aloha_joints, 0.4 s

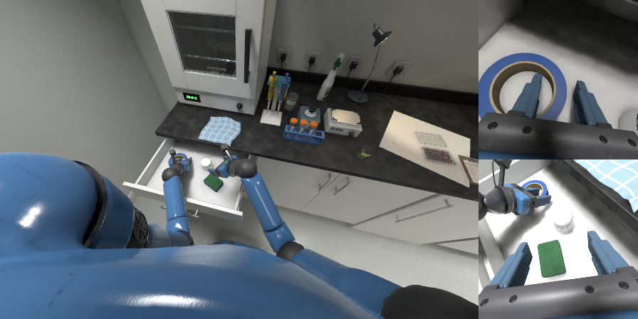R joints -43 12 104 16 -71 161, 461 212 937, 34 66 -67, 89 -46 0, 84. L joints 35 -2 92 24 -42 149, 530 458 784, 76 21 -61, 26 -97 0, 48. Torso joints 660. Camera 99 18 1574, 54 14 -83, 25 -97 0
[0.610, -0.036, 1.599, 0.415, -0.725, 2.602, 0.51, -0.744, 0.212, 1.820, 0.274, -1.235, 2.809, 0.89, 0.660]

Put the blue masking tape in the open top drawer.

[0.624, -0.074, 1.800, 0.361, -0.891, 2.675, 0.51, -0.744, 0.212, 1.821, 0.274, -1.235, 2.809, 0.89, 0.660]
